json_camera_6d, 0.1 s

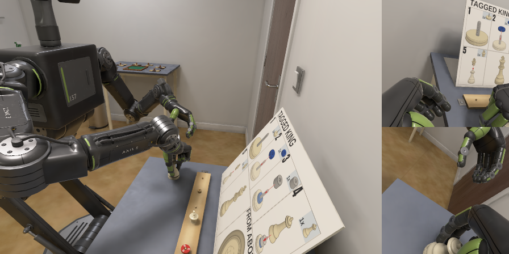R -57 142 751, -1 90 43, 28 -41 87, 22, tips 13 27 124, 24 63 126, 6 65 125, -10 40 60, -21 40 54. L -40 21 852, -10 89 -44, -99 -7 9, 42, tips 15 -19 124, 21 -75 125, 4 -75 125, -12 -76 122, -28 -78 109. Base. Camera 481, 2 -90 -43
{"right": {"position": [-0.057, 0.142, 0.751], "rotation": [-0.959, -0.130, 0.254, 0.285, -0.406, 0.868], "gripper": 0.022, "thumb": [0.013, 0.027, 0.124], "index": [0.024, 0.063, 0.126], "middle": [0.006, 0.065, 0.125], "ring": [-0.010, 0.040, 0.060], "little": [-0.021, 0.040, 0.054]}, "left": {"position": [-0.040, 0.021, 0.852], "rotation": [-0.051, -0.451, -0.891, -0.994, -0.068, 0.091], "gripper": 0.042, "thumb": [0.015, -0.019, 0.124], "index": [0.021, -0.075, 0.125], "middle": [0.004, -0.075, 0.125], "ring": [-0.012, -0.076, 0.122], "little": [-0.028, -0.078, 0.109]}, "base": [0.000, 0.000, 0.000]}

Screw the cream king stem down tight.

{"right": {"position": [-0.060, 0.152, 0.753], "rotation": [-0.760, -0.293, 0.581, 0.650, -0.309, 0.694], "gripper": 0.007, "thumb": [0.019, 0.056, 0.113], "index": [0.021, 0.047, 0.120], "middle": [0.006, 0.050, 0.120], "ring": [-0.010, 0.041, 0.058], "little": [-0.021, 0.041, 0.053]}, "left": {"position": [-0.040, 0.021, 0.852], "rotation": [-0.050, -0.449, -0.892, -0.994, -0.069, 0.090], "gripper": 0.042, "thumb": [0.015, -0.018, 0.124], "index": [0.021, -0.076, 0.125], "middle": [0.004, -0.075, 0.125], "ring": [-0.012, -0.077, 0.122], "little": [-0.028, -0.077, 0.109]}, "base": [0.000, 0.000, 0.000]}
